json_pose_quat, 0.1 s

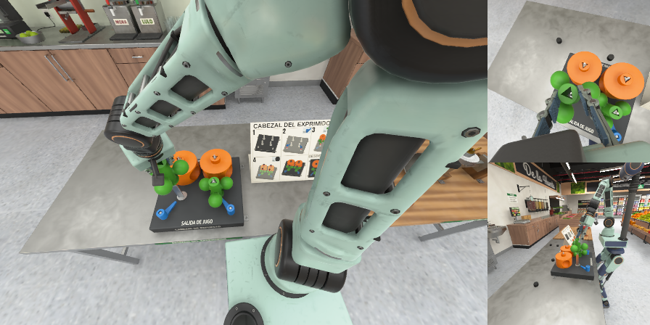R 342 352 245, 38 25 -89, 54 -84 -1, 43. Base. Camera -6 125 672, 60 -8 -80, -13 -99 0
{"arm": {"position": [0.342, 0.352, 0.245], "rotation": [0.070, -0.933, -0.271, -0.227], "gripper": 0.043}, "base": [0.000, 0.000, 0.000]}

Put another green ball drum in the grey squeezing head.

{"arm": {"position": [0.342, 0.352, 0.237], "rotation": [0.069, -0.932, -0.271, -0.231], "gripper": 0.033}}
